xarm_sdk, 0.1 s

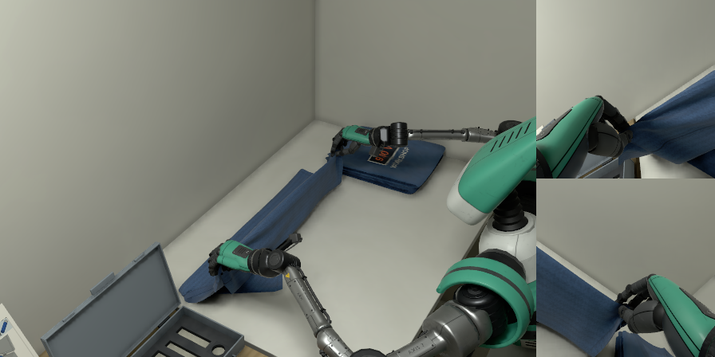R 703 -310 136, 50 0 -87, 87 -1 50, 0, tips 19 51 120, 30 58 126, 4 53 124, -12 50 122, -28 52 109. L 705 309 141, 51 -1 -86, -86 0 -51, 0, tips 16 -46 121, 16 -62 126, 4 -59 125, -12 -53 122, -28 -55 109. Base. Camera -79 1255 1255, 46 -68 -57, -84 -54 -4
right.set_servo_cartesian([702.8, -309.9, 135.9, 149.9, -0.5, 89.7])
right.set_gripper_position(0)
right.move_thumb(19.0, 50.6, 120.2)
right.move_index(29.9, 58.1, 126.0)
right.move_middle(4.2, 53.2, 123.7)
right.move_ring(-12.4, 50.3, 121.8)
right.move_little(-27.9, 52.4, 109.5)
left.set_servo_cartesian([704.9, 308.9, 141.4, -149.2, -0.4, -90.1])
left.set_gripper_position(0)
left.move_thumb(16.5, -46.4, 121.2)
left.move_index(15.8, -62.0, 125.8)
left.move_middle(3.8, -58.5, 125.2)
left.move_ring(-12.5, -53.3, 122.0)
left.move_little(-27.6, -55.0, 109.4)
base.move(0.0, 0.0, 0.0)

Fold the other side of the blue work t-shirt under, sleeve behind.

right.set_servo_cartesian([687.1, -311.2, 115.2, 151.1, -0.5, 89.7])
right.move_thumb(20.0, 75.1, 105.0)
right.move_index(19.2, 36.2, 116.1)
right.move_middle(5.0, 47.3, 120.6)
right.move_ring(-12.4, 50.9, 121.8)
right.move_little(-27.7, 53.1, 109.4)
left.set_servo_cartesian([688.8, 308.5, 120.7, -150.3, -0.3, -90.1])
left.move_thumb(20.3, -73.3, 105.3)
left.move_index(19.3, -37.7, 116.0)
left.move_middle(5.0, -48.6, 120.8)
left.move_ring(-12.4, -52.9, 121.9)
